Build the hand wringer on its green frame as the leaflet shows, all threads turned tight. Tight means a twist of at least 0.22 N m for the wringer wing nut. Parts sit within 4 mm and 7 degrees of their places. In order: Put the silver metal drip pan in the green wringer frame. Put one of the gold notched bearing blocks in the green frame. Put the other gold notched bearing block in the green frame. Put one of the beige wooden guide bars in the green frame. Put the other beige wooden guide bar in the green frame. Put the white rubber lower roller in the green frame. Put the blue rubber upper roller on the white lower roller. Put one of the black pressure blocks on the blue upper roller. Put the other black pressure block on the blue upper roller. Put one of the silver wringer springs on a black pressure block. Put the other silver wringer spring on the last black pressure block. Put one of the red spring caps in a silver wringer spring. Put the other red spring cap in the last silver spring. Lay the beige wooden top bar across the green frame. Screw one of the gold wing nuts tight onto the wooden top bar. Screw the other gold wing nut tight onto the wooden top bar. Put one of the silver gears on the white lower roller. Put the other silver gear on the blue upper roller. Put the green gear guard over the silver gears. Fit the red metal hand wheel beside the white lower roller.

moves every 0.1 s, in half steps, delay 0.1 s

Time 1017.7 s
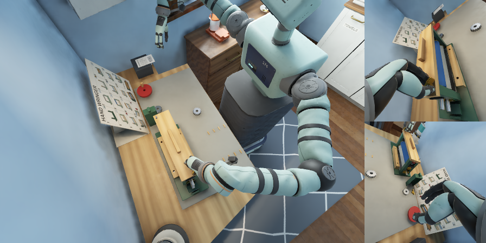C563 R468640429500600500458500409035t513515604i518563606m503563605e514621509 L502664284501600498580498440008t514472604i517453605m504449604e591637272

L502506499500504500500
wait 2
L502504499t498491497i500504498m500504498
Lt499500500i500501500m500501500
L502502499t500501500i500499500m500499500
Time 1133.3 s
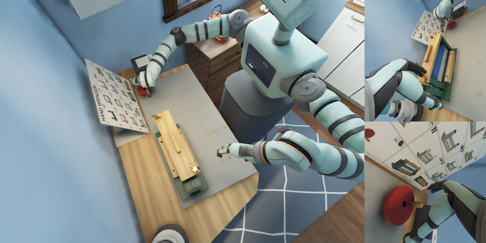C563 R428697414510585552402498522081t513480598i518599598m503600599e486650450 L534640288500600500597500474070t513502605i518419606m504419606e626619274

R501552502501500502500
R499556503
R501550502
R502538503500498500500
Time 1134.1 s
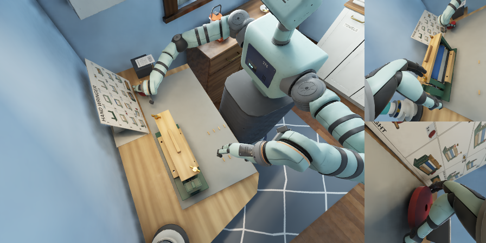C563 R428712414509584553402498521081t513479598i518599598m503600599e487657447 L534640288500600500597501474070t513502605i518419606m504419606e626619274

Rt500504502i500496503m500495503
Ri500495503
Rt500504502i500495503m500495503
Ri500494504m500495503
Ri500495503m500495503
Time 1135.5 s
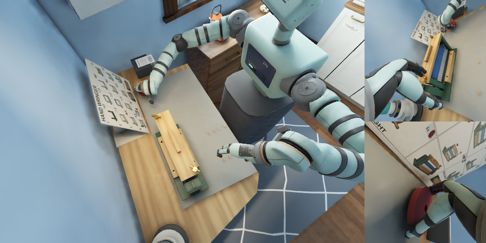C563 R428712414509585553402498521081t512488602i518589604m503588605e487657447 L534640288500600500597501474070t513502605i518419606m504419606e626619274

hold
R500494504
R500484504
R501470502
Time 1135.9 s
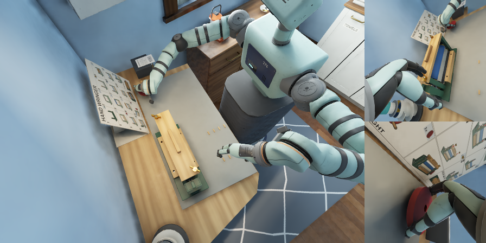C563 R428711415510584553402498521081t513488603i518590604m503588605e487657448 L534640288500600501597500474070t513502605i518419606m504419606e626619274

R502458499
R503456501
R503464501
R501482502
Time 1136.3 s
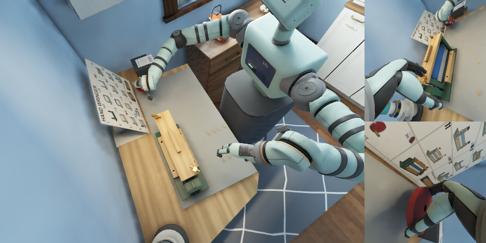C563 R428702414509585552402498521081t513488603i518590604m503588605e486653450 L534640288500600500597501474070t513502605i518419606m504419606e626619274

hold
R501500502
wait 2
Rt499525504m501489501
hold
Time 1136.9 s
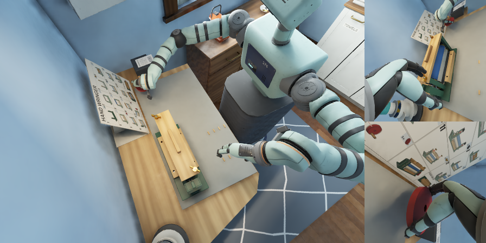C563 R428701414509585553402498521081t513488603i518590604m503588605e486652450 L534640288500600500597500474070t513502605i518419606m504419606e626619274

hold
R511492487485498495500
R521486472469498490500e497480518
R523486471464496489500t498524504m501489501e495478524
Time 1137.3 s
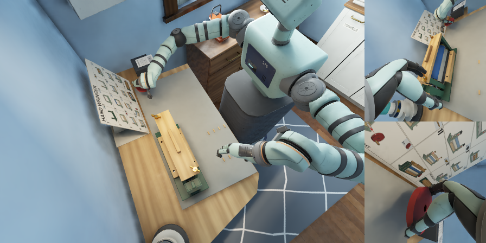C563 R429700412511588546402502520081t513488603i518590604m503588605e486652451 L534640288500600501597500474070t513502605i518419606m504419606e626619274

R522486469464496489500e499486522
R522486469465496488500
R522488469465496488500
R521490467464496489500
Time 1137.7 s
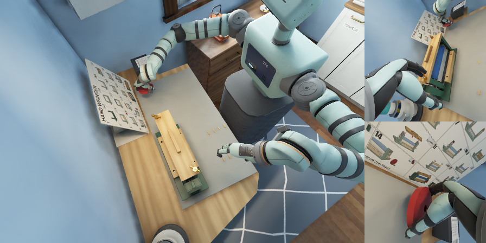C563 R434697404519596522402516515081t512488603i518590604m503588606e486649457 L534640288500600501597500474070t513502605i518419606m504419606e626619274

R522488469464496489500
R522490469463496487500
R522492469463496487500
R522494469464496489500
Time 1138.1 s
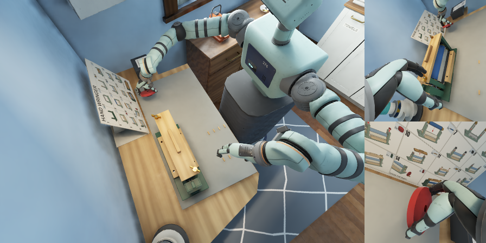C563 R439695396528596496404528506081t511488603i518590604m503588606e486651462 L534640288500600501597500474070t513502605i518419606m504419606e626619274

R522500469464496489500t501524504
R521506467464496489500
R521510467464496489500
R522512469463496487500
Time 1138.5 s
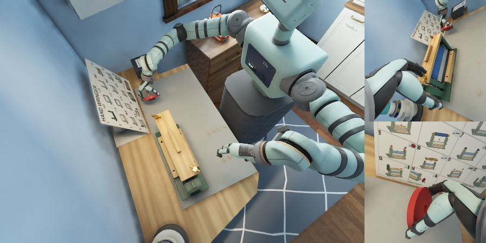C563 R444695387536589472407536494081t511488603i518590604m503588606e488655466 L534640288500600500597500474070t513502605i518419606m504419606e626619274

R522514469463496487500
R522514467464496489500
R522514467464496489500
R521516467464496489500t502523504i498483504m501488501
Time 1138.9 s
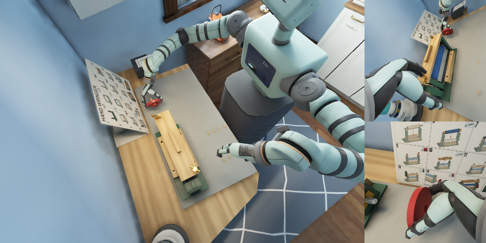C563 R449697379546574451411542480081t511488603i518590604m503588606e491663468 L534640288500600500597500474070t513502605i518419606m504419606e626619274

R522516467464496489500
R526516457465498488500
R529514449469498490500
R530508444480498493500
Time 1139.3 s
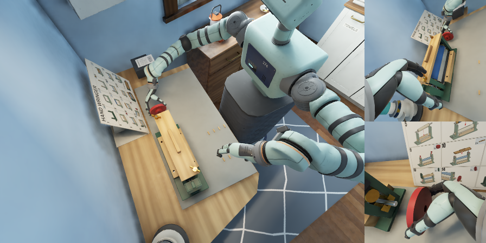C563 R454700369553555435416543467081t512488602i518590604m503588606e495673467 L534640288500600500597500474070t513502605i518419606m504419606e626619274

R528504447491500496500
R516502468
R507502492498500501500
hold
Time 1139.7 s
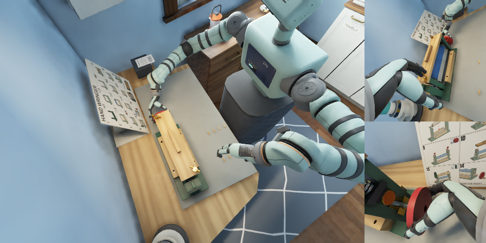C563 R459701360555549432417542463081t512488602i518590604m503588606e496678461 L534640288500600501597501474070t513502605i518419606m504419606e626619274

hold
hold
R501500502
R502498499
R503498494
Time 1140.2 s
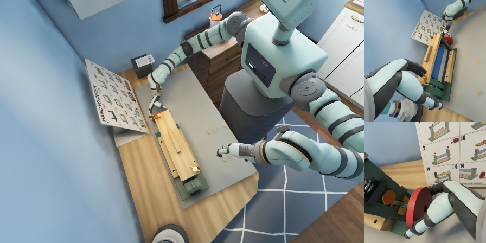C563 R459701360555549432417542463081t512488602i518590604m503588606e496678461 L534640288500600500597500474070t513502605i518419606m504419606e626619274

R505498493500500496500
R503500494503500489500
R501500495507500484500
R501500497509500483500
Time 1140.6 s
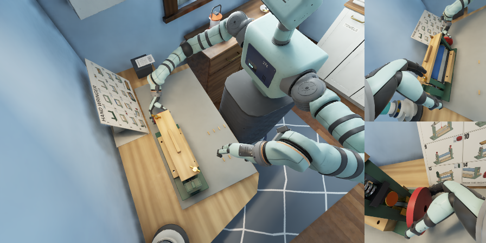C563 R459700358557547433419546463081t512488602i518590604m503588606e495677459 L534640288500600500597500474070t513502605i518419606m504419606e626619274

R501502497508500482500
R502502496508500482500
R502502496510500481500
R501500497510500481500
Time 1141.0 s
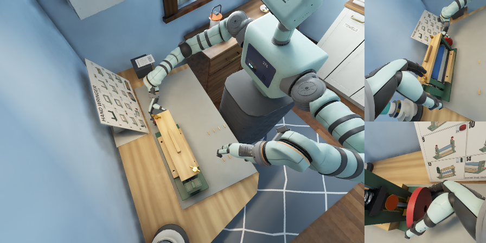C563 R460701357563543436427559467081t512488602i518590604m503588606e493674454 L534640288500600500597500474070t513502605i518419606m504419606e626619274

R501500497506500487500
hold
hold
R502500503500502500500t500523504i499484504
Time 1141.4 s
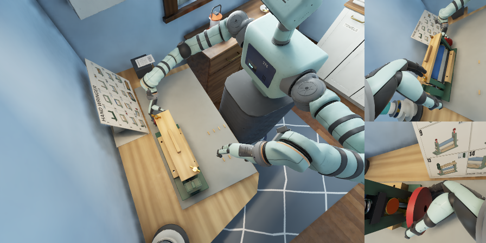C563 R460701356568539438433568470081t512488602i518590604m503588606e492672450 L534640288500600500597500474070t513502605i518419606m504419606e626619274

hold
hold
hold
hold
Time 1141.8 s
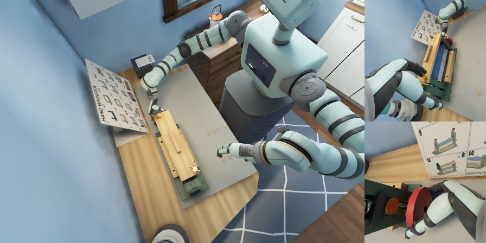C563 R460701356567539437433568471081t512487602i518590604m503588606e492672451 L534640288500600500597500474070t513502605i518419606m504419606e626619274

hold
R503500501
R504500495
R506500490499500498500
R508500486
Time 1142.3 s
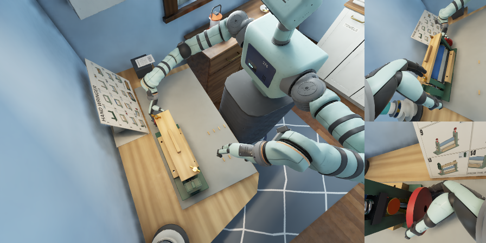C563 R460701355567539437433568471081t512487602i518590604m503587606e492672450 L534640288500600500597500474070t513502605i518419606m504419606e626619274

R508500486497502499500
R507502492
R504504495
hold
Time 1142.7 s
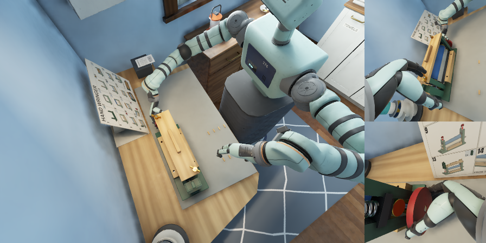C563 R462701352567538436433568470081t511487602i518590604m503587606e493672448 L534640288500600501597500474070t513502605i518419606m504419606e626619274

hold
hold
hold
hold
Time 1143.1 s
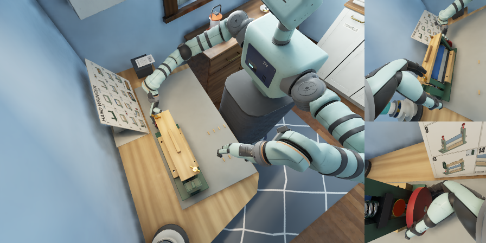C563 R462701352567538436433568470081t512487602i518590604m503587606e493672448 L534640288500600500597500474070t513502605i518419606m504419606e626619274

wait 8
Rt501523504i498485503m502489501
hold
R501502502t500514503i499491502m501493501
Rt500502500i500499500m500499500
Rt499499500i500502500m500501500
Rt499498499i500502499m500501499
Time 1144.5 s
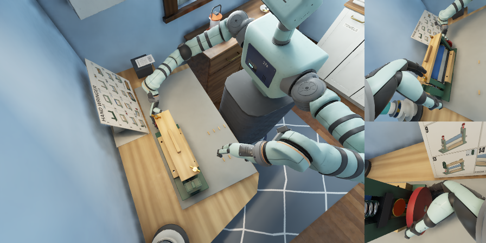C563 R462701352567538436433568470081t513488602i518590604m503588606e493672448 L534640288500600500597501474070t513502605i518419606m504419606e626619274

R501502502t499498499i500502499m500502499
Rt500498499i500502498m500503498
Rt500494497i500507496m500508496
Rt501493496i500507495m500508495
